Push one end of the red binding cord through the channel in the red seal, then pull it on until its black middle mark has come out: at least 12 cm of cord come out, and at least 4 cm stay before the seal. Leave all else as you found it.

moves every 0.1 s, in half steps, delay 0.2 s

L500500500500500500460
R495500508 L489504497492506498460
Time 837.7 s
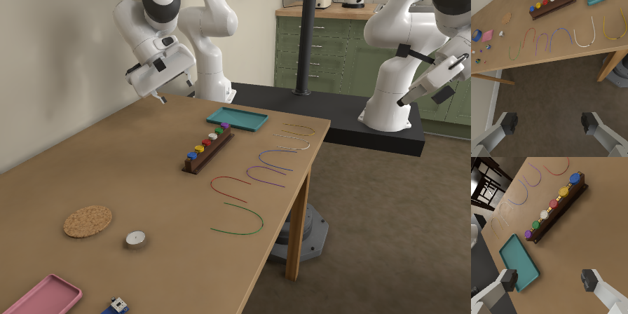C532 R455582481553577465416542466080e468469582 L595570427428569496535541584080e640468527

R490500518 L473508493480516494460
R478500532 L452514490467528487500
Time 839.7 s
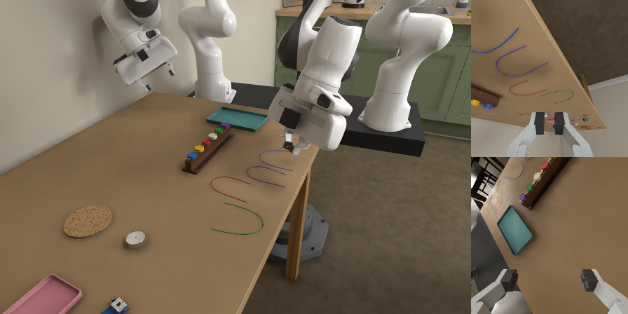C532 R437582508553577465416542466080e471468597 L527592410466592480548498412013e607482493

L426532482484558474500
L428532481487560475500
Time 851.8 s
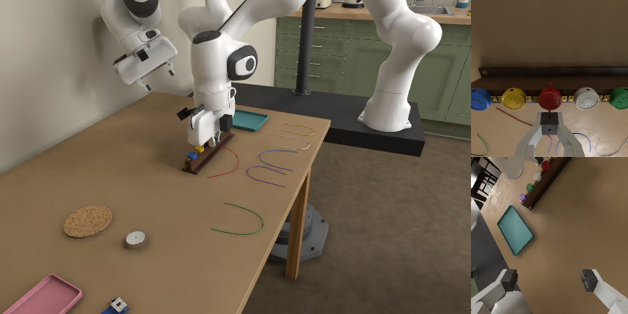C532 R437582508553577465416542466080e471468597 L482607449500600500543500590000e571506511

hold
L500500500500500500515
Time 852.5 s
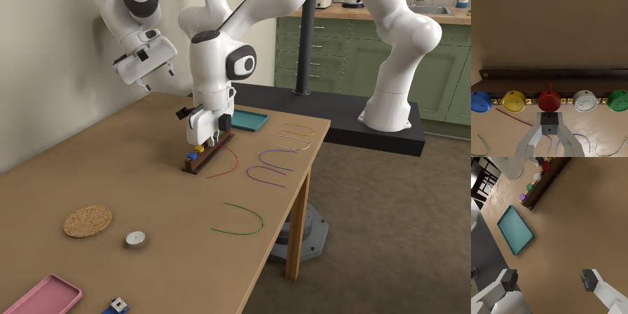C532 R437582508553577465416542466080e471468597 L482607449500600500543500590000e571506511

L500498500
L500488500502500503500
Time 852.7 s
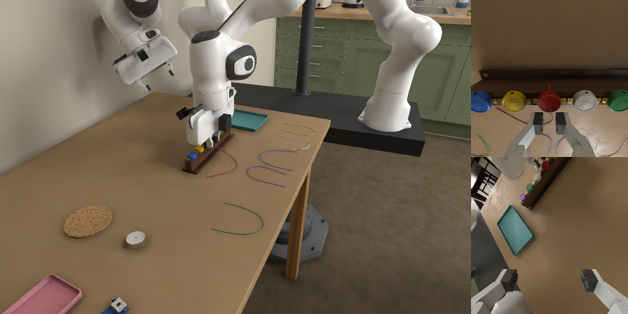C532 R437582508553577465416542466080e471468597 L482607449500600500543500590015e571506511

L500478500502500508500
L492474502505500511500
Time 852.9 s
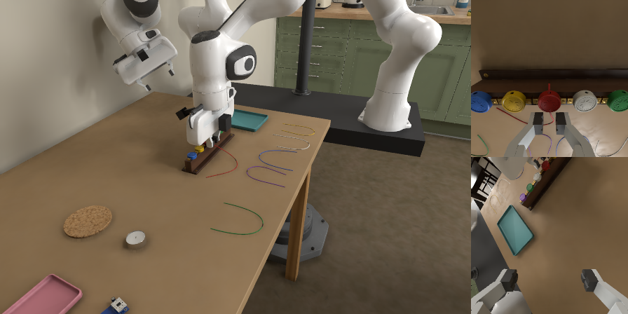C532 R437582508553577465416542466080e471468597 L482607449500600500543500590015e571506511

L480480510507500515500
L470488516510498520500
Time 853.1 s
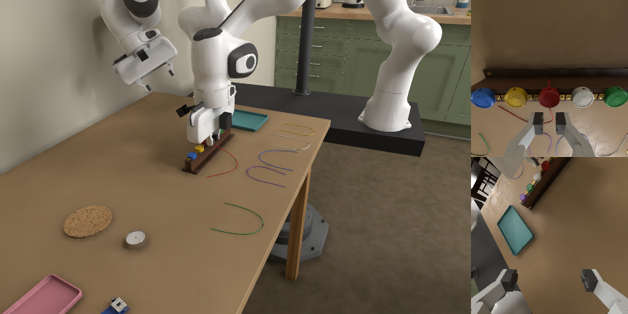C532 R437582508553577465416542466080e471468597 L482605449497600501543500590015e572504511

L462496518512498523500
L459506520512500523500
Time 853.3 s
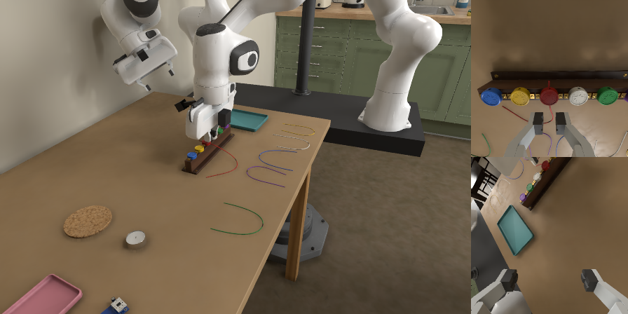C532 R437582508553577465416542466080e471468597 L480603450492600504543500590015e573503510

L462516518511500522500
L478520511509500518500
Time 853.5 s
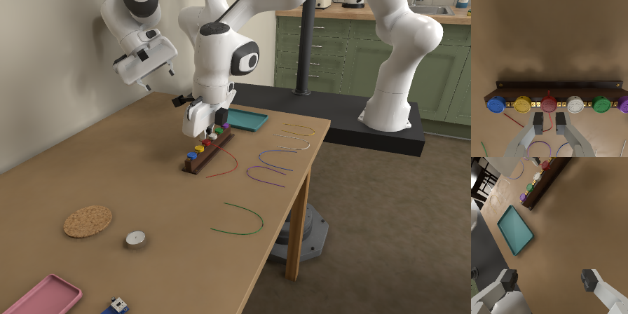C532 R437582508553577465416542466080e471468597 L476602452483598508543500590015e574502509

L492522502506500513500
L503520498502498508500
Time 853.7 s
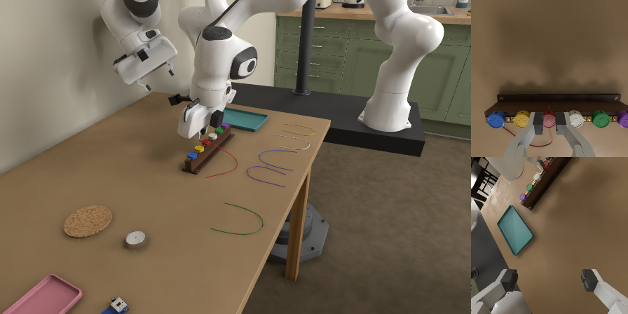C532 R437582508553577465416542466080e471468597 L472603454476596512543500590015e573504507

L504516500502500503500
hold
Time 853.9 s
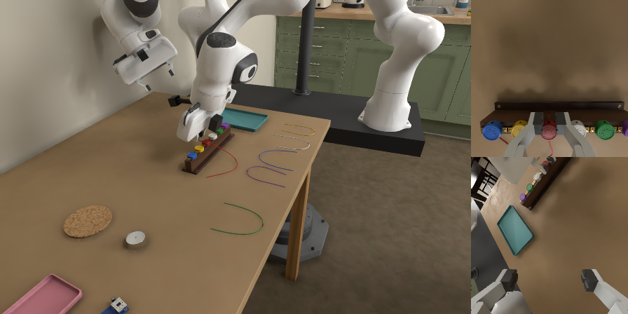C532 R437582508553577465416542466080e471468597 L471606455471595514543500590015e573505506

hold
hold
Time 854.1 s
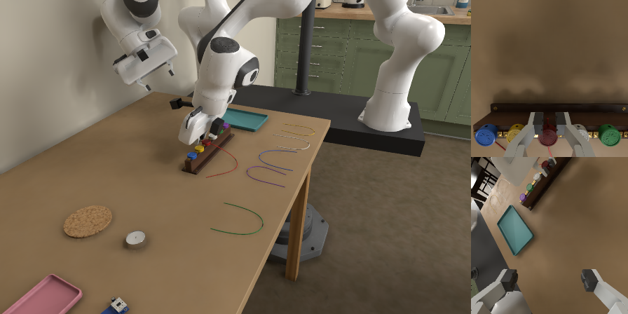C532 R437582508553577465416542466080e471468597 L471608455470594514543500590015e573505505

L498500501500500500494
hold
L500502500500500500494
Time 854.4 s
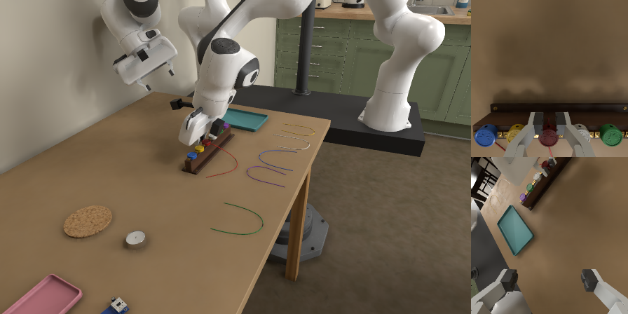C532 R437582508553577465416542466080e471468597 L471608455469594514543500590015e573505505

hold
L502500499500500500497
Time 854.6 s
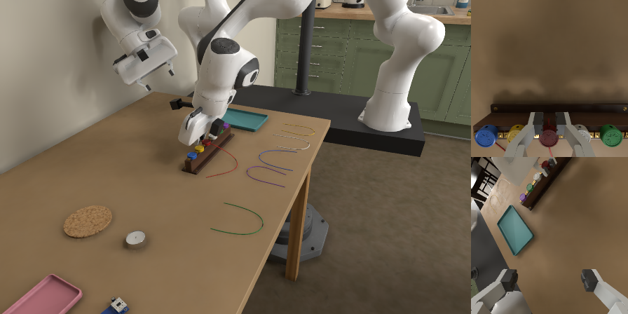C532 R437582508553577465416542466080e471468597 L471608455469594514543500590015e573505505

hold
hold
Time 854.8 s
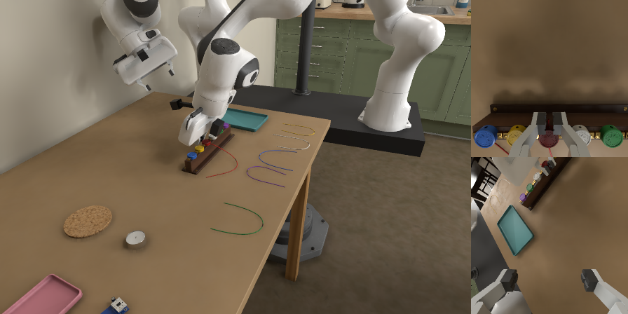C532 R437582508553577465416542466080e471468597 L471608455469594514543500590008e573505505

L500500500500500500497
hold
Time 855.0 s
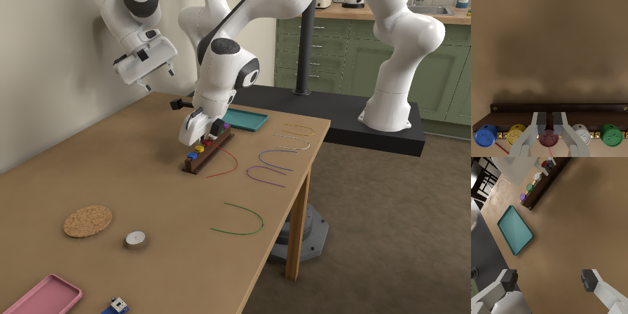C532 R437582508553577465416542466080e471468597 L471608454469594514543500590001e573505505

hold
L498500501
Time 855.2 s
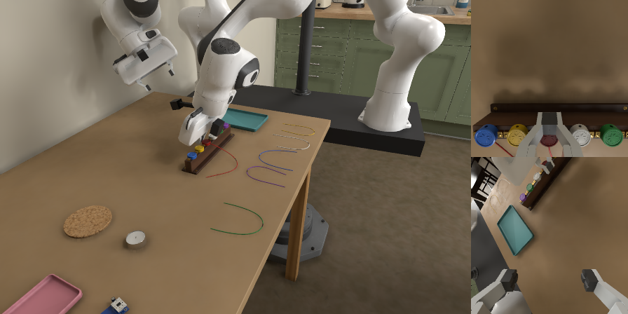C532 R437582508553577465416542466080e471468597 L471608454469594514543500590000e573505505

L493500504
L486500508
L477502512
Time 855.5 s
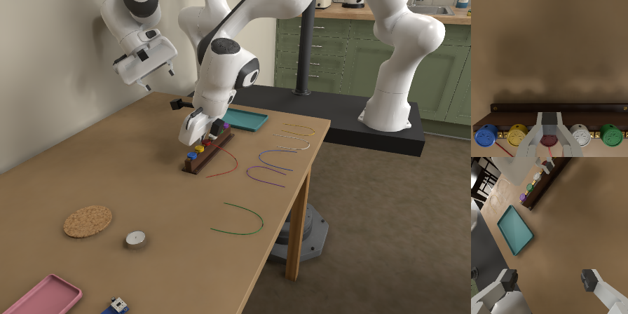C532 R437582508553577465416542466080e471468597 L471608454469594514543500590000e573505505

L471502513498498501500
L461504517
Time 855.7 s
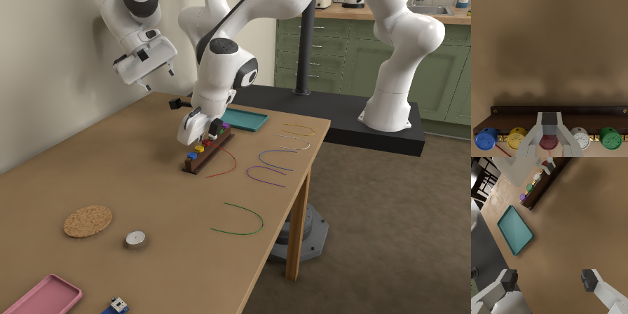C532 R437582508553577465416542466080e471468597 L470608455469594514543500590000e572506505

L454504521498500504500
L446508526499500505500
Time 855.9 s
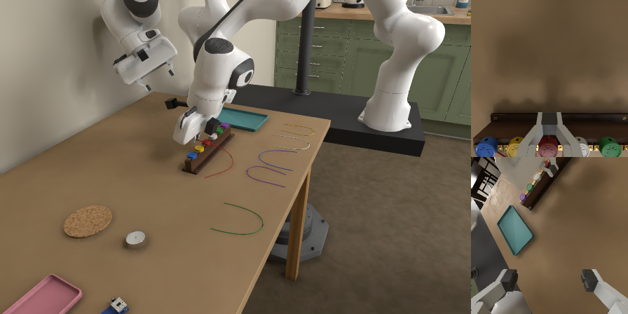C532 R437582508553577465416542466080e471468597 L466608457469594514542500591000e571508506

L442510528499500505500
L439514527498500504500
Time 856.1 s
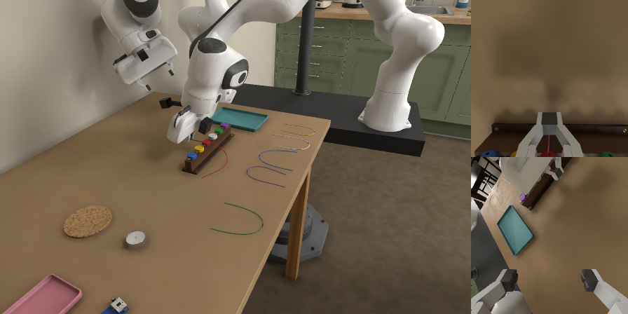C532 R437582508553577465416542466080e471468597 L461608459468594513542501591000e569511507

L441516526496500505500
L447516525497500507500
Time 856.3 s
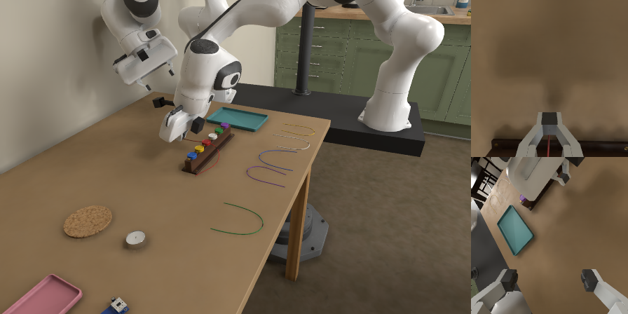C532 R437582508553577465416542466080e471468597 L455609462467593513542502591000e567515507

L457514522
L468510513499498505500
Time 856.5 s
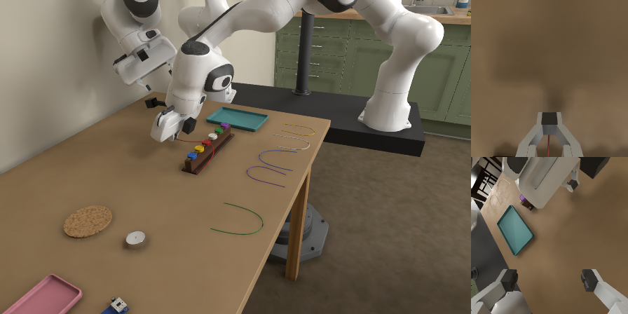C532 R437582508553577465416542466080e471468597 L449611465466593512542504591000e564521508

L476508510
L487504506
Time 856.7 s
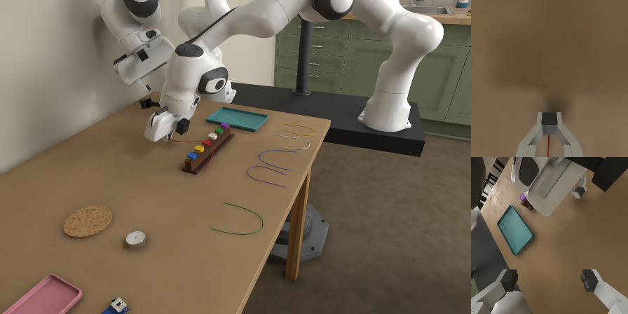C532 R437582508553577465416542466080e471468597 L444613467465593511542505591000e562525509

hold
hold
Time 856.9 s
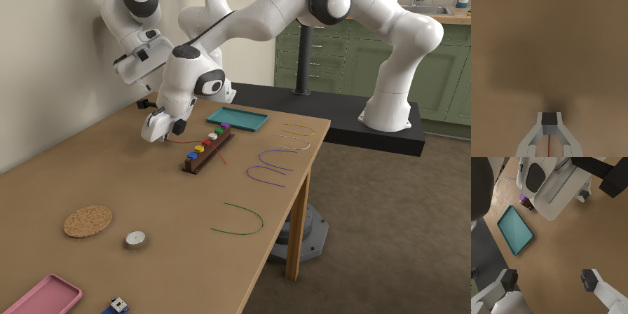C532 R437582508553577465416542466080e471468597 L441614468463592510541506591000e561528509

hold
L500500500500500500530
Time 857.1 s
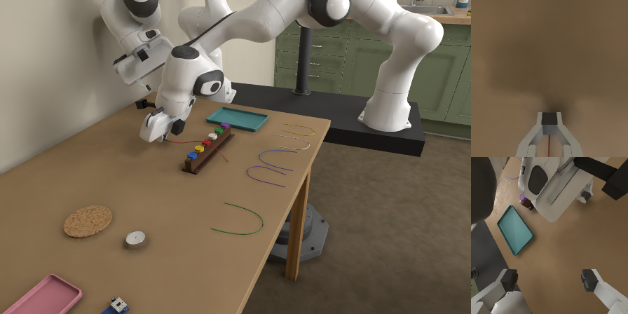C532 R437582508553577465416542466080e471468597 L440614469463592510541506591000e561529509

hold
hold
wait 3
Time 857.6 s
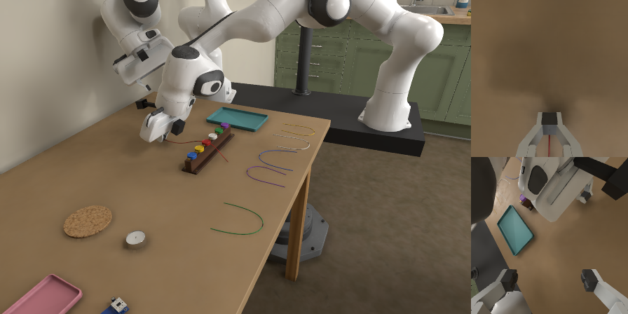C532 R437582508553577465416542466080e471468597 L440614469463592510541506591000e561529509

hold
hold
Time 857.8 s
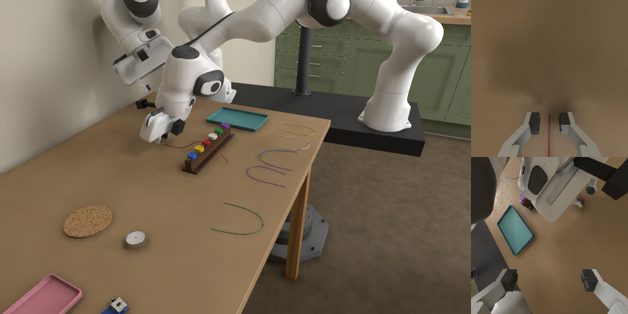C532 R437582508553577465416542466080e471468597 L440614469463592510541506591030e561529509

L502496499
L507480496
L516460492502500499507
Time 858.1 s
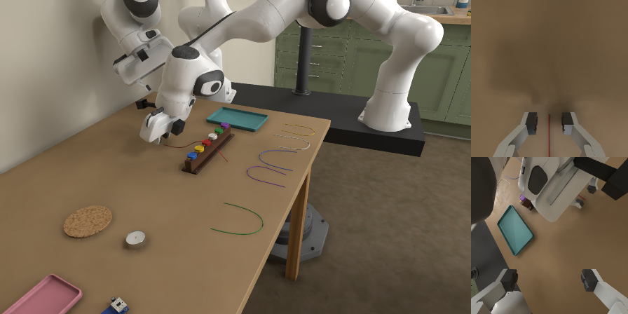C532 R437582508553577465416542466080e471468597 L440614469463592510541506591030e561529509

L533442485
L548432478501500497513
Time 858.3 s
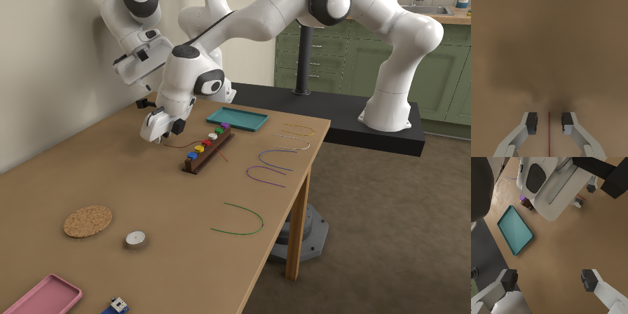C532 R437582508553577465416542466080e471468597 L441612468463592510541506591030e562527509

L558430472501500495500
L566436469503502493506
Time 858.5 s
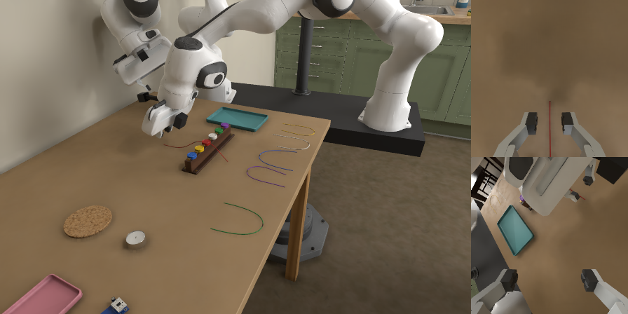C532 R437582508553577465416542466080e471468597 L444606467463592511541506591033e564521509

L574444464
L578450462502500496505
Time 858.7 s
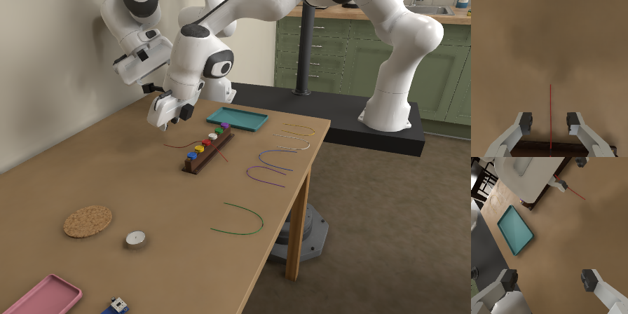C532 R437582508553577465416542466080e471468597 L450598464464593511541505591043e568512509

L579456464503500493500e543444502
L578464462503500493504
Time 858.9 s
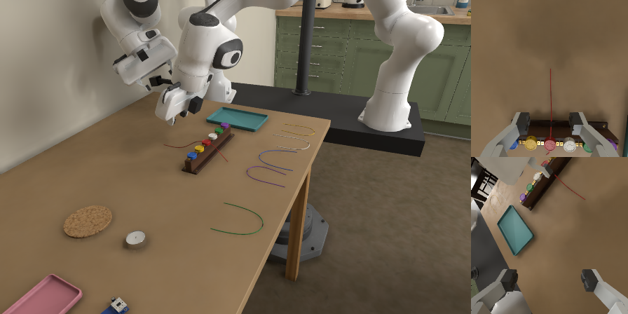C532 R437582508553577465416542466080e471468597 L458592460465593512542504591049e573504508

L571470466
L560476471502500496500
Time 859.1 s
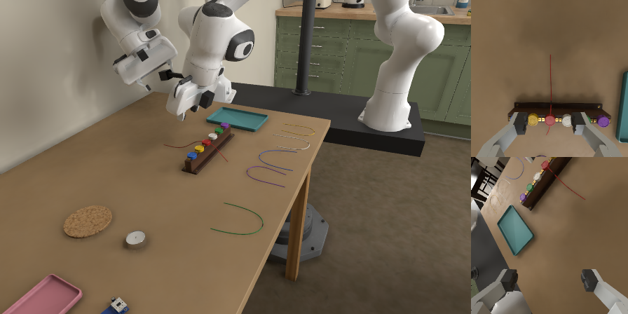C532 R437582508553577465416542466080e471468597 L467587456466593513542503591054e578498508

L543484478
L529490487
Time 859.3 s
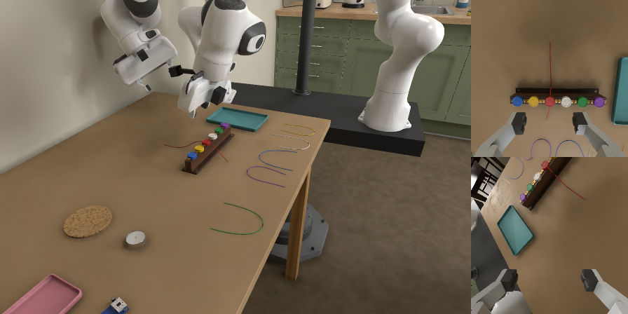C532 R437582508553577465416542466080e471468597 L475584453467593513542502591058e582493508

L517498494501502497500
L505498497501502497503
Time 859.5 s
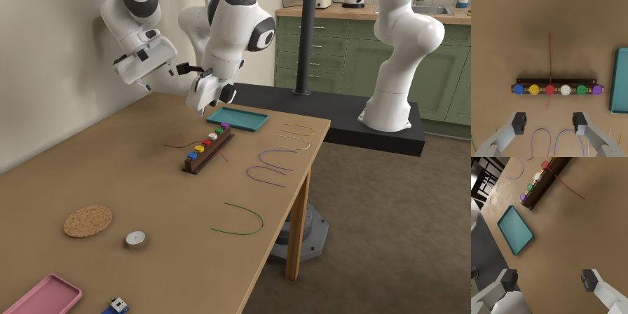C532 R437582508553577465416542466080e471468597 L480582450468594514542501591058e585490508

hold
hold
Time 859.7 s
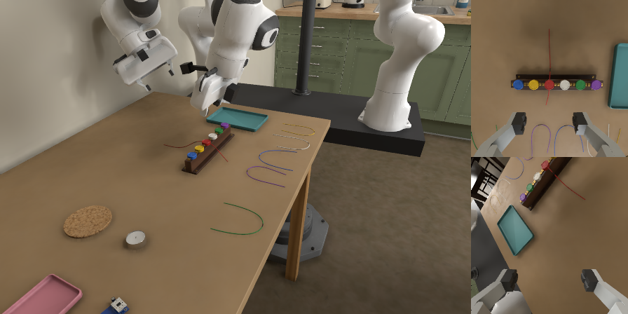C532 R437582508553577465416542466080e471468597 L482581450468594514542501591058e586489508

hold
hold
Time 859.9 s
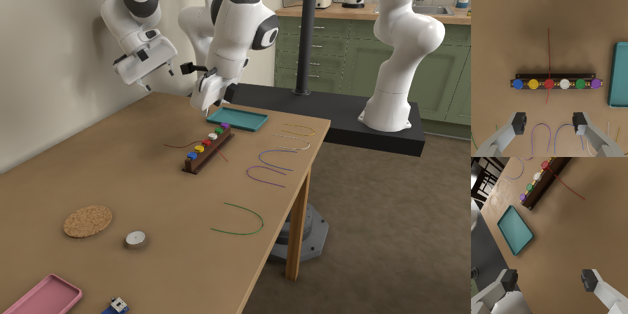C532 R437582508553577465416542466080e471468597 L482581449469594515543500590058e586489508

hold
hold
